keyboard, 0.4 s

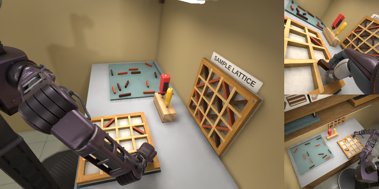R 37 567 320, 8 97 25, 53 -25 81, 8, tips 12 30 105, 19 51 105, 5 50 105, -8 36 48, -18 35 44. Base. Camera 614, 3 61 79, 100 -5 0

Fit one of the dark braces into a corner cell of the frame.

> d3 f3 s1 k2 l3 x8
